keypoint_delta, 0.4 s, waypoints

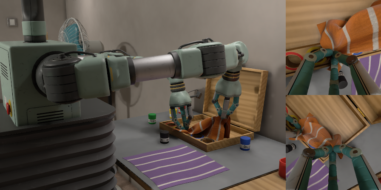R 297 336 1134, -5 97 25, 71 21 -67, 3, tips 0 -10 145, 9 3 145, -8 2 144. L 163 411 1218, 17 98 -13, 77 -21 -61, 2, tips 0 5 148, 12 -3 146, -9 -2 148. Base. Camera 451, 0 22 98, 100 1 0

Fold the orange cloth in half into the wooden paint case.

R501500500502502498496500504t500507496i488495493m511496494 L500487501495502503502500497t500486493i485505493m519507489 B500500500
